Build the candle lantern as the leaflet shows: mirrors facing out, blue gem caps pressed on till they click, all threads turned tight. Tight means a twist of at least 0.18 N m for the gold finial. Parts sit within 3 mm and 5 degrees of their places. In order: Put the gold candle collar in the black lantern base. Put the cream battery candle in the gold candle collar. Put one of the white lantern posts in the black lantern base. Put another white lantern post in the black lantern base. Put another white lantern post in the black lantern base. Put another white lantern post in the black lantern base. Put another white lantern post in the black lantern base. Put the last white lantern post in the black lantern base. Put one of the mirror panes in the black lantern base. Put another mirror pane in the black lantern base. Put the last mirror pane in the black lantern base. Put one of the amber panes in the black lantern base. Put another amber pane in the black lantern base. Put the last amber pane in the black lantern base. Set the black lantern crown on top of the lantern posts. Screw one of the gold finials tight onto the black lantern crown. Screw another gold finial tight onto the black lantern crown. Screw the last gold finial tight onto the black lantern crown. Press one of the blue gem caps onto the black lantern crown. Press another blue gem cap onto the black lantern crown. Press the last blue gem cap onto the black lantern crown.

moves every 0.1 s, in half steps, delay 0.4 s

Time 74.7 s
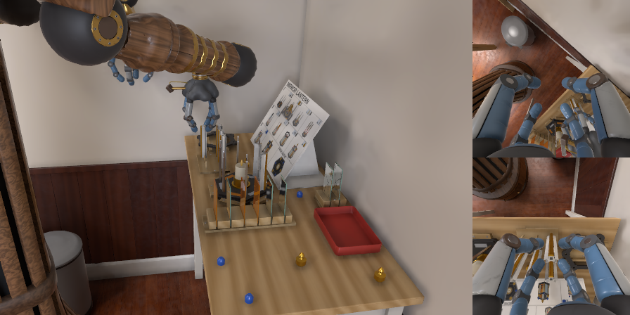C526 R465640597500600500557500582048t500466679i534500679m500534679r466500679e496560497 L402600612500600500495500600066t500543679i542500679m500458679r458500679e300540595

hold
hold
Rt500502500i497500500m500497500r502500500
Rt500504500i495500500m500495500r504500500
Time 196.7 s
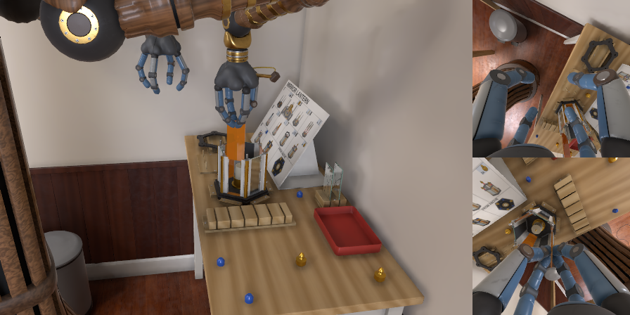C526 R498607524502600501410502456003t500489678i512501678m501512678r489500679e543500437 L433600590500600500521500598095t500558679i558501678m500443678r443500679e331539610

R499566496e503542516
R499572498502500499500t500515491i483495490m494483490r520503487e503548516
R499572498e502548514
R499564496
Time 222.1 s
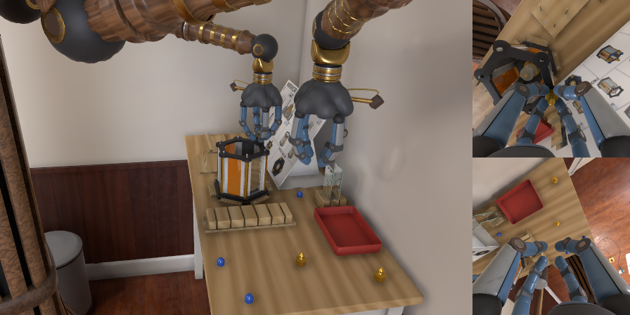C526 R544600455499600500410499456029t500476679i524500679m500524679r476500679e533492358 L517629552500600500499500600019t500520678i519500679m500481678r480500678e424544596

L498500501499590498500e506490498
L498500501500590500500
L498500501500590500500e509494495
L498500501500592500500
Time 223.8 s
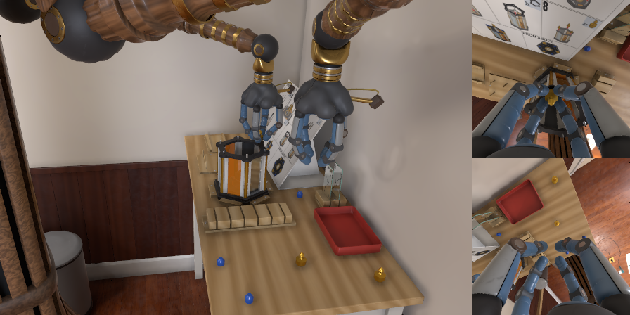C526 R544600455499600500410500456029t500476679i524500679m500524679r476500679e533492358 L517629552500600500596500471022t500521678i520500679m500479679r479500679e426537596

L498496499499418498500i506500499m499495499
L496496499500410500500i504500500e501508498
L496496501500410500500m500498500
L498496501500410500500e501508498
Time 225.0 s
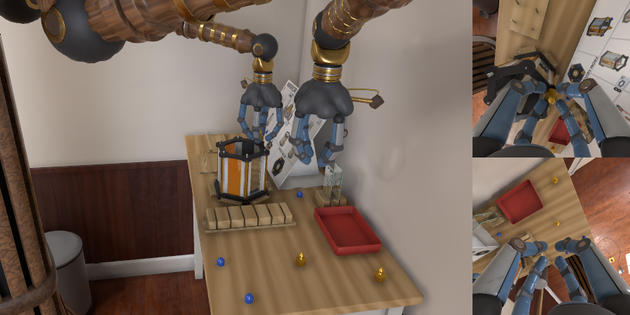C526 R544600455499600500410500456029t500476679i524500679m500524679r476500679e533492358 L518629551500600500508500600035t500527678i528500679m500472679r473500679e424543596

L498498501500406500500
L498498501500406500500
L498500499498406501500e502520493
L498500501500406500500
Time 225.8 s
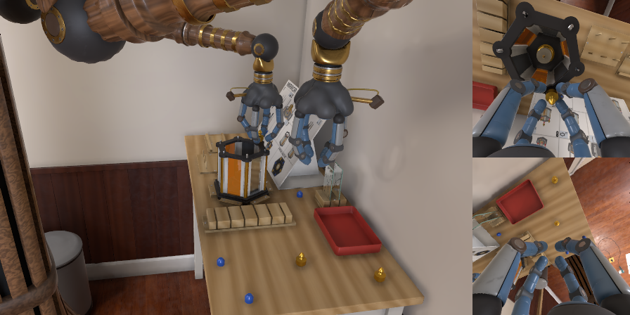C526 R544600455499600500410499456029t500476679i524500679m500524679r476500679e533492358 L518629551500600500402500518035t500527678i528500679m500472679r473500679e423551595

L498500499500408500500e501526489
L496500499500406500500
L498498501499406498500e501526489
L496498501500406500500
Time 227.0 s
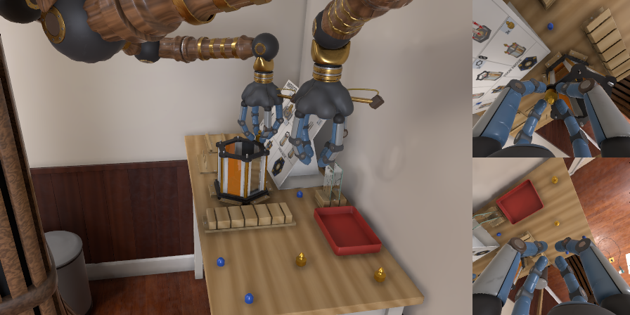C526 R544600455499600500410499456029t500476679i524500679m500524679r476500679e533492358 L517629551499600499544500410035t500527678i528500679m500473679r473500679e421569589

hold
Lt500498501i497500500m500502501r503500500
L498498501500504500500t500496501i494500500m500504501r506500500
L498498501500510500500t500496500m500505500
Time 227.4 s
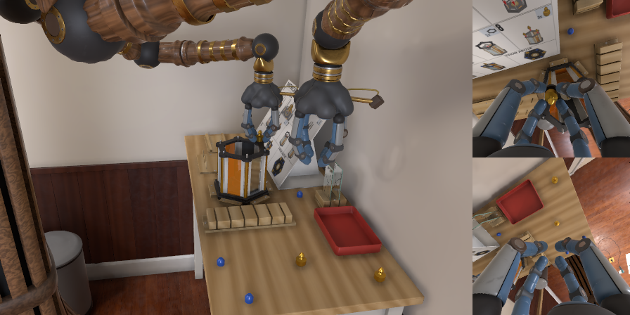C526 R544600455499600500410500456029t500476679i524500679m500524679r476500679e533492358 L517629551499600500565500424035t500527678i528500679m500473679r473500679e421571588

L498498501499526498500t500494500i494500500m500507500r506500500e504486505
L498498499499546498500t500494499i494500499m500507499r506500499
L496498501500570500500t500495500i494500499m500506499r501500499
L496500501500588500500t500498499i496500498m500505498r505500498e507470510
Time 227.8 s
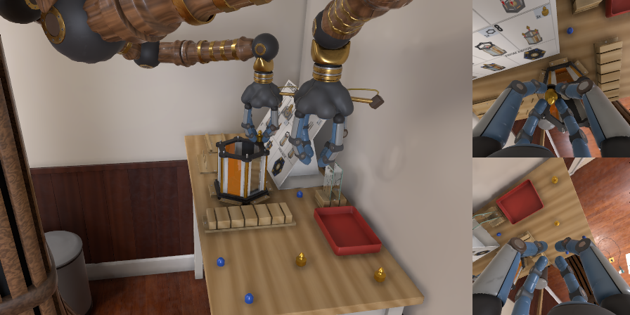C526 R544600455499600500410499456029t500476679i524500679m500524679r476500679e533492358 L517629551499600500562500422029t500524679i523500679m500475680r477500679e421571588

L498500501500594500500t500494496i488500493m500512493r512499494
L498500499500596500500t500489493i482500489m501519489r519499490e507470508
L496498499500596500500t500487493i480501489m502521488r521499489
L496498501500596500500i482501490m502520489r520498489e507472508
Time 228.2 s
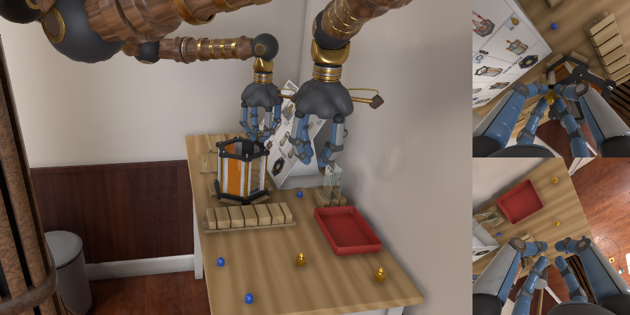C526 R544600455499600500410499456029t500476679i524500679m500524679r476500679e533492358 L518629551500600500516500401022t500520680i521500680m499479680r479501679e421566590

L498498501498596501500
L498498499498594501500e506478505
L498498499499594498500
L498498499499596498500e506476505
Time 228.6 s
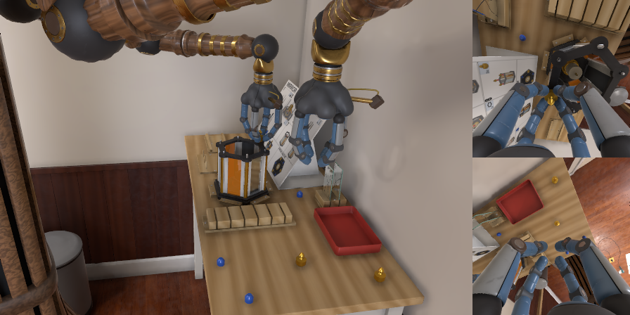C526 R544600455499600500410499456029t500476679i524500679m500524679r476500679e533492358 L517629551500600501444501417019t500519678i519500678m499480679r480501679e422559593

L498498499500596500500
L498498499500594500500e511476501
L498498499500592500500
L498498499500592500500
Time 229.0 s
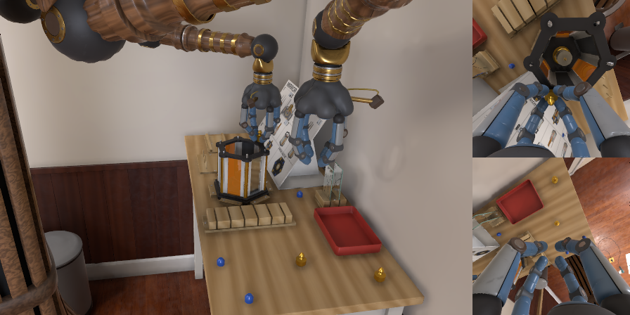C526 R544600455499600500410499456029t500476679i524500679m500524679r476500679e533492358 L517629552500600500403500476019t500519678i519500678m500480679r480501679e422554594

L498498499500592500500e508484500
L498498499500592500500t500488493i481502490m502519489
L498498499500592500500e508482500
L498498499500590500500
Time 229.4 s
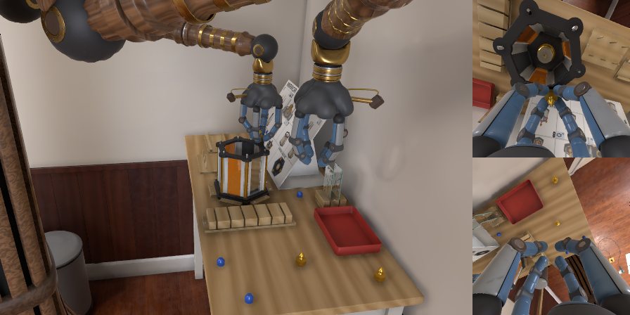C526 R544600455499600500410499456029t500476679i524500679m500524679r476500679e533492358 L517629552500600500412500547019t500519678i519500678m500480679r480501679e423549595

L498498499500590500500e510486497
L498498499500592500500
L498498499500592500500e508488498
L498498499500592500500
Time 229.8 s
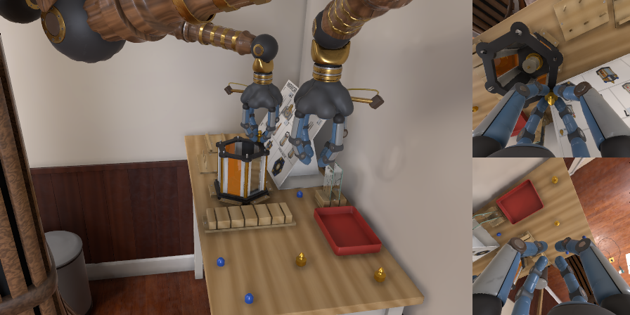C526 R544600455499600500410499456029t500476679i524500679m500524679r476500679e533492358 L517630552500600500464500593019t500520678i519501679m500481679r481501679e424545596

L498498499500592500500e506488498
L498498499499592498500
L498498499499590498500e508488498
L498498499500590500500
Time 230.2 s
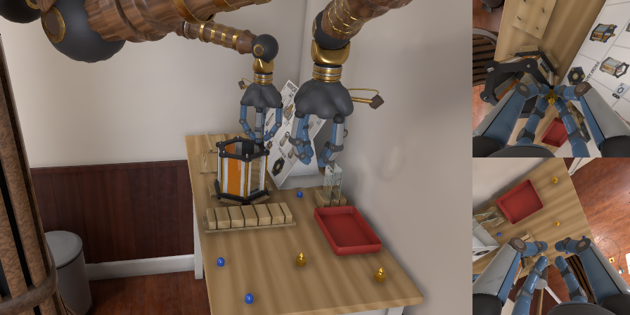C526 R544600455499600500410499456029t500476679i524500679m500524679r476500679e533492358 L518630552500600500534500594019t500520678i520501679m500481679r481501679e425542596

L498498499500592500500
L498498499500592500500e504490499
L498498499500592500500
L498498499500592500500
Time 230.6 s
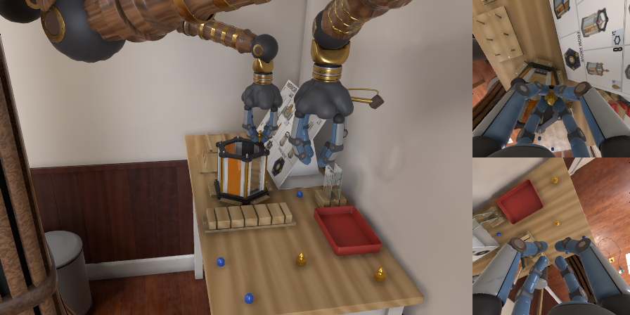C526 R544600455499600500410499456029t500476679i524500679m500524679r476500679e533492358 L518630552500600500587500549019t500519678i520501679m501481679r481500679e425539596

L498498499498566501500e505496496
L498498499498528499500
hold
Li480500489r518499490
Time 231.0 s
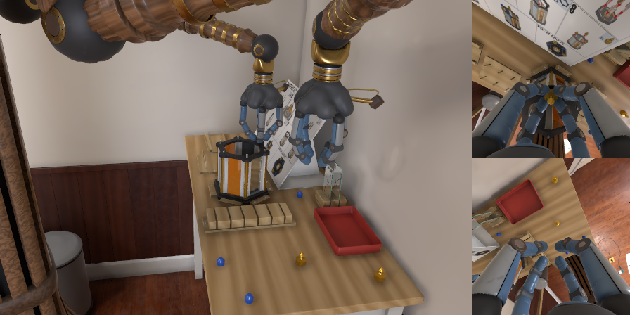C526 R544600455499600500410499456029t500476679i524500679m500524679r476500679e533492358 L517630551500600501598501480019t500519678i520501679m501480679r481500679e426537596

Li481500489m501518490r517499490
L498498499500498500500t500494497i491500495m500509496r508499496
Lt500501500i500501500m500501500r501500500
L498498499500494500500i501500500m500499500r499500500
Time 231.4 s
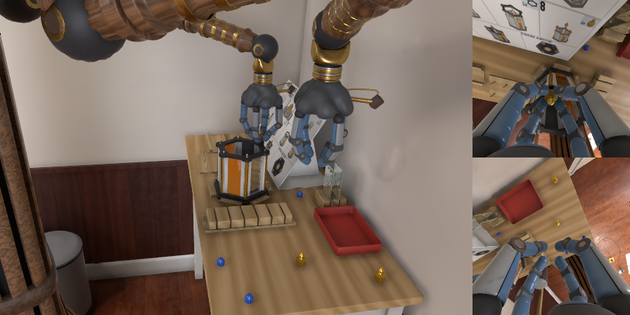C526 R544600455499600500410499456029t500476679i524500679m500524679r476500679e533492358 L517630551500600500595500467019t500519678i520501679m501480679r481500679e426536596

L498498499500488500500t500502500i501500500m500499500r498500500
L498498501500476500500t500502499i501500499m500498499r498500499
L496498501500462500500t500503499i502500499m499497499r497500499
L496498501499442498500t500505500i506500499m499495499r494500500e500504500
L496498499499420498500t500504501i506499500
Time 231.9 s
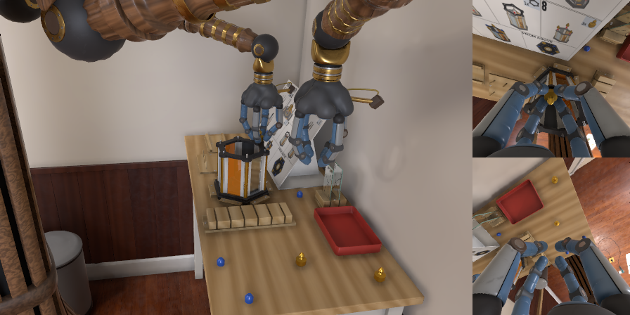C526 R544600455499600500410500456029t500476679i524500679m500524679r476500679e533492358 L518629551500600500596500472023t500521679i522501680m501478680r479500679e426536596

L496498501500408500500t500503501
L496498501500406500500i501499500e505516494
L498498501500406500500i499500500
L498498501500406500500e501510498
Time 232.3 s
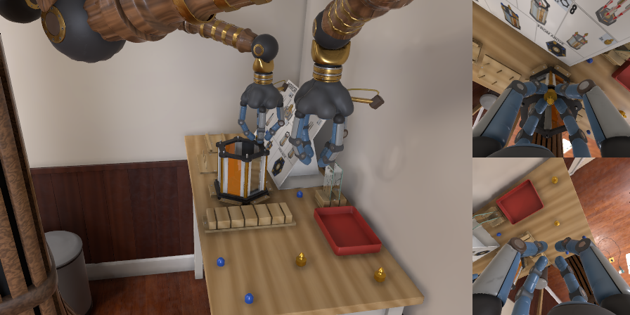C526 R544600455499600500410499456029t500476679i524500679m500524679r476500679e533492358 L518629551500600500599500516032t500526678i527501678m501474678r475500679e425537596

L496500501500406500500
L496498501500408500500e503516495
L498498501500408500500
L498498501500406500500e503514495
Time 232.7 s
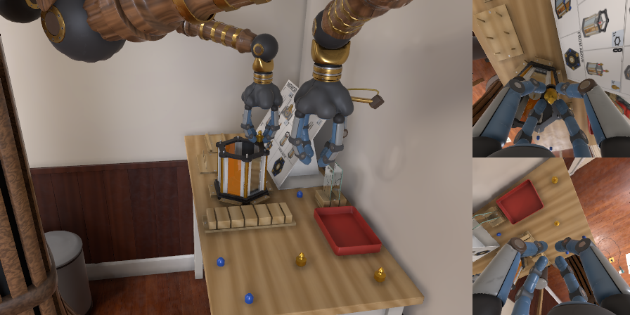C526 R544600455499600500410499456029t500476679i524500679m500524679r476500679e533492358 L518629551500600500562500578035t500527679i528500679m501473679r473500679e425540596

L496500499500406500500
L496498501500406500500e501516496
L496498501500406500500
L498498501500406500500e499516496
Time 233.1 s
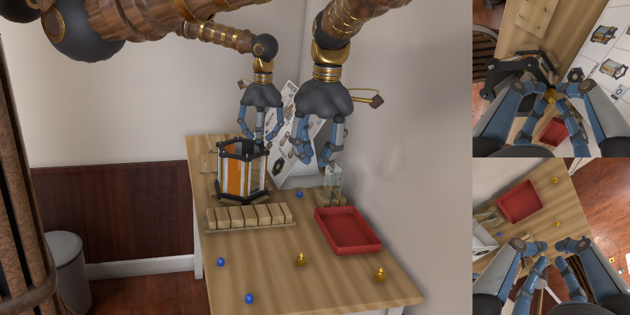C526 R544600455499600500410499456029t500476679i524500679m500524679r476500679e533492358 L518629551500600500495500600035t500527679i527500679m501473679r473500679e424543596

L498500499499406498500
L498498499500406500500e500520494
L498498501500408500500
L498498501500408500500e502520493
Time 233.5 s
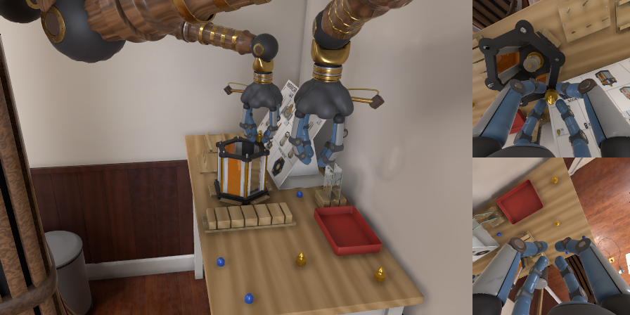C526 R544600455499600500410499456029t500476679i524500679m500524679r476500679e533492358 L517629551500600500429500570035t500527679i527500679m501473679r473500679e424547596

L496500499500406500500
L496500501499406498500e500520494
L496500501499406498500
L496498501500406500500
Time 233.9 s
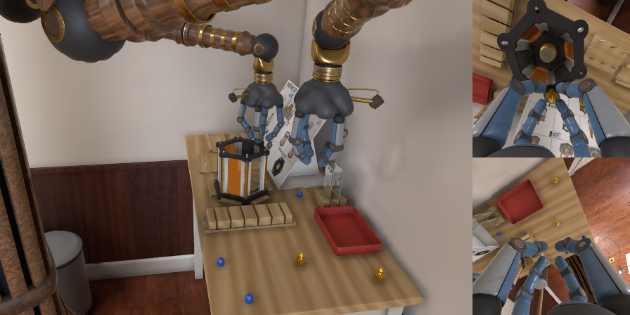C526 R544600455499600500410499456029t500476679i524500679m500524679r476500679e533492358 L518629551500600500400500505035t500527679i527500679m501472679r473500679e423551595

L498498499500406500500e503524489
L498498499500408500500
L498498501500408500500e501524489
L496500501500406500500
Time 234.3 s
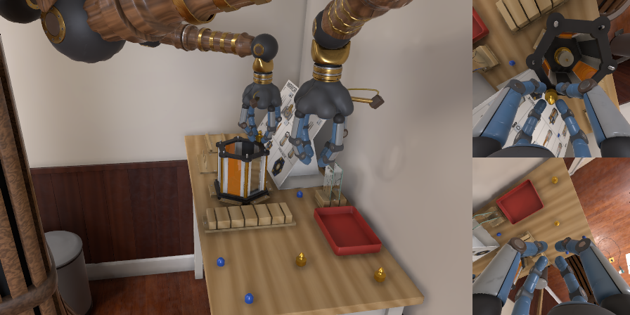C526 R544600455499600500410500456029t500476679i524500679m500524679r476500679e533492358 L517629552500600500423500437035t500527679i527500679m501472679r473500679e422557594

L498500499499406498500e501524489
L496498499500406500500
L496498501500406500500
L498500501500408500500e500528485
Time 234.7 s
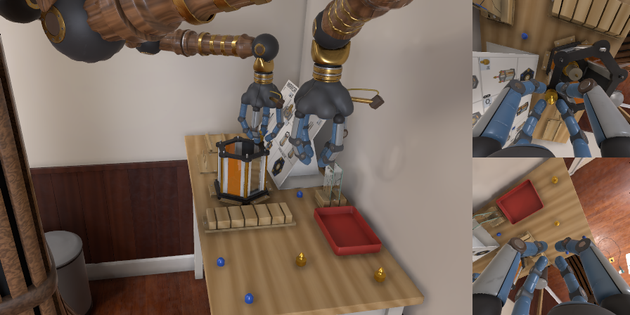C526 R544600455499600500410499456029t500476679i524500679m500524679r476500679e533492358 L518629551499600500485500401035t500527679i527500679m501472679r473500679e421563592

L498500499502436499500
L496498501502474499500
hold
hold
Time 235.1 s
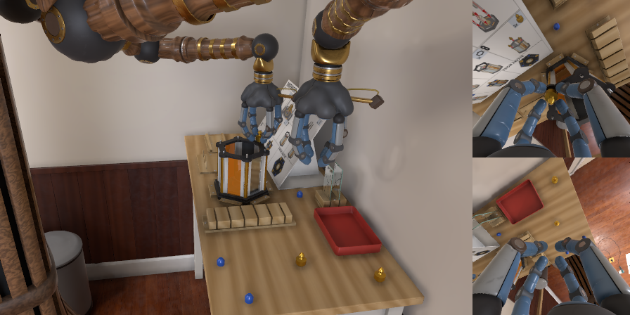C526 R544600455499600500410500456029t500476679i524500679m500524679r476500679e533492358 L518629551500600499554500416035t500527679i527500679m501472679r473500679e421569589

L498498501500506500500t500499500i499500500m499501500r501500500
L498498499500510500500t500495500i495500500m499505500r505500500
L498498499500526500500
L498498499500546500500t500495500i495500500m500505500r505500500
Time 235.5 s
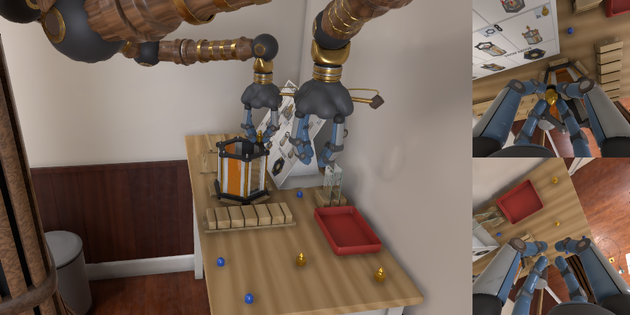C526 R544600455499600500410499456029t500476679i524500679m500524679r476500679e533492358 L517629551500600500564500423035t500527679i527500679m501472679r473500679e420570589

L496498501500568500500t500495500i495500500m500505500r506500500e505476509
L496498501500588500500t500495500i495500500m500505500r506500500
L498498501499596498500t500499500i499500500m501500500r506500500e505470511
L496498501500596500500t500495497i493501496m501507496r508500495
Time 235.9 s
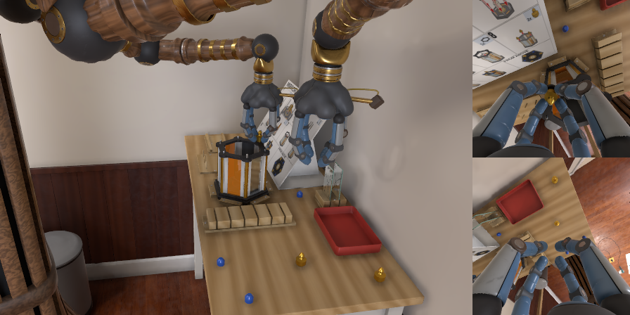C526 R544600455499600500410499456029t500476679i524500679m500524679r476500679e533492358 L518629551499600500546500411026t500522679i523500679m500477679r477500679e421568589

L496500501500594500500t500491494i486501492m501515491r515500490e507472508
L498500501498594501500t500486492i480501488m500520488r520500487
L498496501498596501500m500519489e506472507
L498496501500596500500t500488493i482500490m500518490
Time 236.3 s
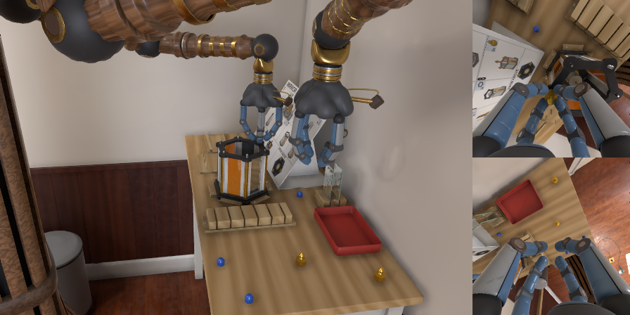C526 R544600455499600500410500456029t500476679i524500679m500524679r476500679e533492358 L517629551500600501477501403023t500520679i521500679m500478679r480500680e421562592

L498496499500594500500e507474504
L498496499500594500500m500517491r519499489
L498496499499596498500
L498496499499596498500e507478502
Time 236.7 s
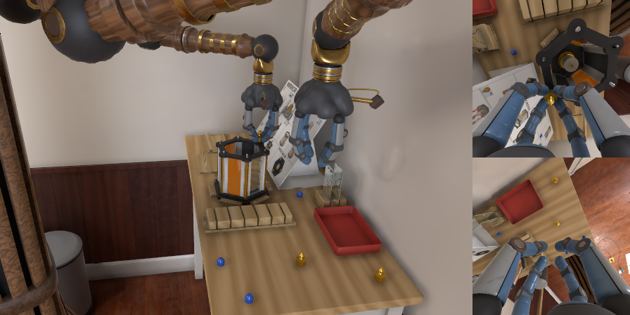C526 R544600455499600500410499456029t500476679i524500679m500524679r476500679e533492358 L517630552499600500417500444019t500519678i520500678m500480678r481500679e422556594

L498496499500596500500
L499496498500594500500
L499496498500592500500e510482499
L498496499500592500500
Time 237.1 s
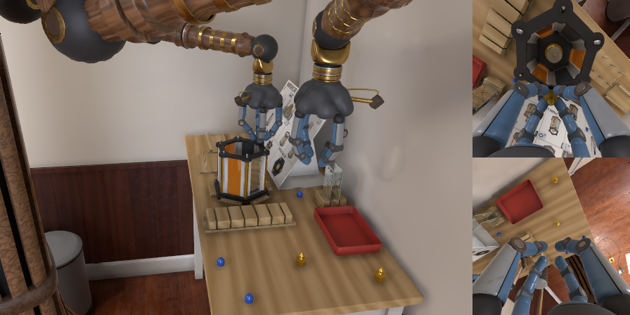C526 R544600455499600500410499456029t500476679i524500679m500524679r476500679e533492358 L517630552500600500401500514020t500519678i520500678m500480678r481500679e422551595

L498496499500592500500e506482500
L498496499500590500500
L496496499500590500500e504482501
L496496499500592500500
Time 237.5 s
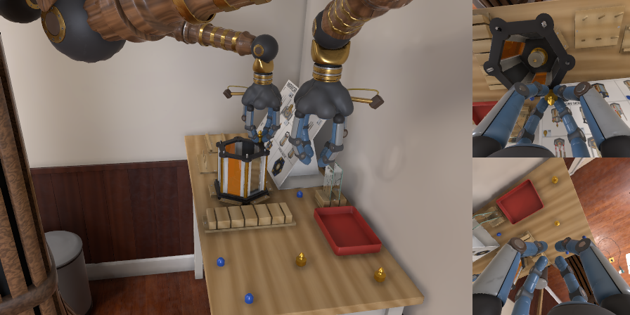C526 R544600455499600500410499456029t500476679i524500679m500524679r476500679e533492358 L518630552500600500436500577019t500519678i520500678m500480678r481500679e424547596

L496496499500592500500
L496496499500590500500e508488498
L496496499500590500500
L496496499500592500500e506488498
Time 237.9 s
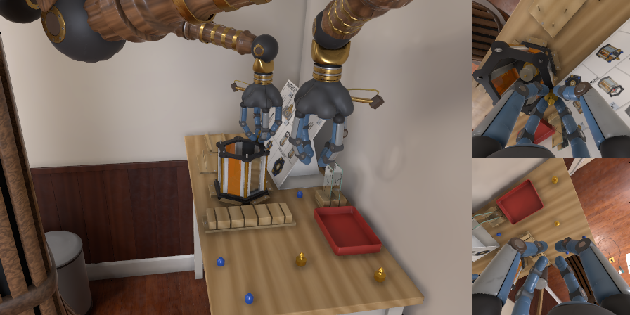C526 R544600455499600500410499456029t500476679i524500679m500524679r476500679e533492358 L518630552500600500501500600019t500519678i520500678m500480678r481500679e424543596

L496496499500592500500i483501490
L496496499500592500500e504490499
L496496499500590500500
L496496499500590500500e504488499
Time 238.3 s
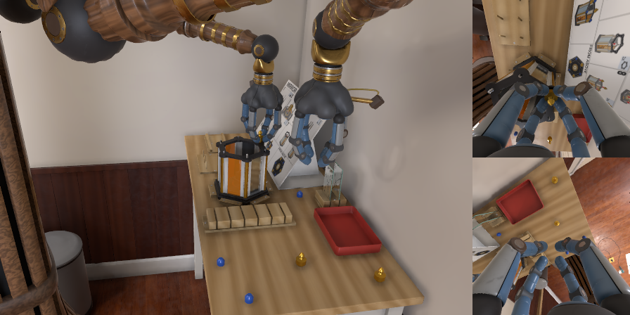C526 R544600455499600500410499456029t500476679i524500679m500524679r476500679e533492358 L518630552500600500566500575019t500519678i520500678m500480678r481500679e425540596

L496496499500592500500
L496496499500590500500
L496496499500562500500e507498496
L496496499500526500500
